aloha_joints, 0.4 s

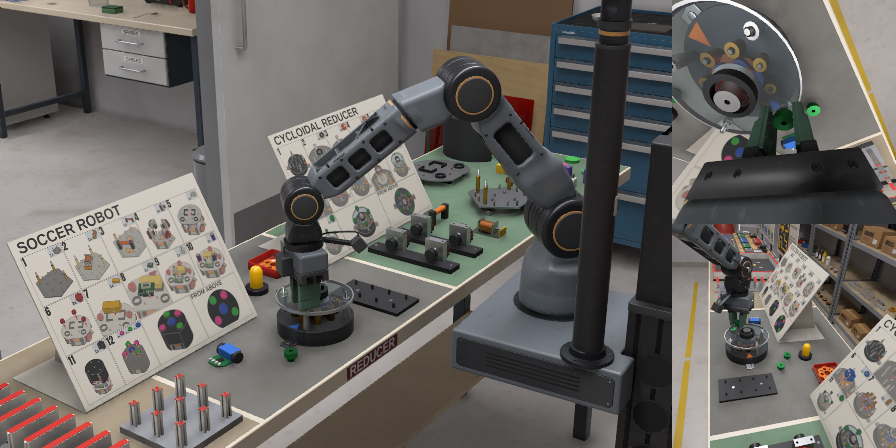R joints -42 30 98 0 52 165, 411 316 91, -1 -1 -100, -84 55 0, 22. Torso joints 490. Base. Camera -544 1677 899, 51 -78 -37, -84 -54 -2
[-0.734, 0.517, 1.718, -0.001, 0.915, 2.885, 0.24, 0.490, 0.000, 0.000, 0.000]

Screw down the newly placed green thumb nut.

[-0.733, 0.516, 1.718, 0.001, 0.916, 2.900, 0.40, 0.490, 0.000, 0.000, 0.000]
